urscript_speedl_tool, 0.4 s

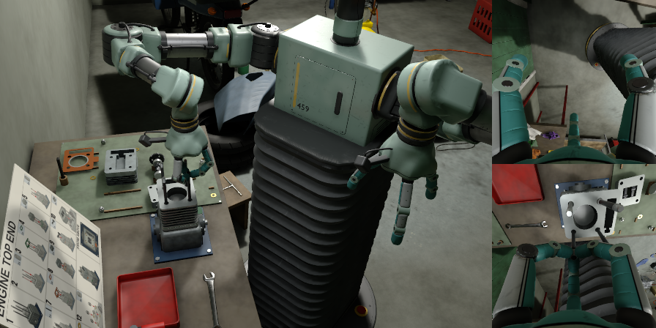R -113 742 853, 0 100 2, 37 -2 93, 5, tips 0 -11 132, 10 5 131, -9 5 132. L 283 585 613, 0 100 0, -78 0 63, 142, tips 0 82 147, 71 -41 147, -71 -41 147. Base. Camera 971, 2 63 77, 100 -3 0

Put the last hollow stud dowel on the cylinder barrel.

speedl(in_tool([0.000, 0.001, 0.015, 0.00, 0.01, -0.70]), a=5) # right
rq_move(255) # right
set_thumb([0.000, 0.000, 0.000]) # right
set_index([0.000, 0.000, 0.000]) # right
set_middle([0.000, 0.000, 0.000]) # right
speedl(in_tool([0.000, 0.000, 0.000, 0.00, 0.00, 0.00]), a=5) # left
rq_move(0) # left
set_thumb([0.000, 0.000, 0.000]) # left
set_index([0.000, 0.000, 0.000]) # left
set_middle([0.000, 0.000, 0.000]) # left
set_base([0.000, 0.000, 0.000])
